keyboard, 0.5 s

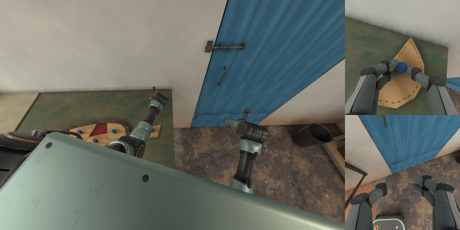R 343 615 318, 18 78 60, 96 0 -29, 44, tips 0 -31 146, 12 30 146, -12 30 146. L -123 731 571, -22 75 62, 94 0 33, 13, tips 0 15 145, 12 -16 147, -12 -14 146. Base. Camera 776, 0 86 51, 100 0 0

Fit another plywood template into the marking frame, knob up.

L> d7 r37 s36 e14 x13 thumb 0 -2 -1 index 0 1 0 middle 0 1 0
